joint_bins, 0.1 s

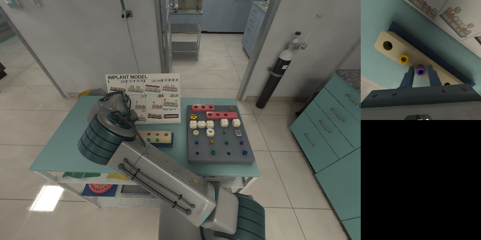R joints -70 59 -48 80 47 62 155, 506 411 80, -1 0 -100, 63 -78 0, 33. Torso joints 586. Base. Camera 2 149 735, 66 -1 -75, -2 -100 0

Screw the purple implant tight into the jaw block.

129 127 130 128 126 127 118 76 128 128 128 128
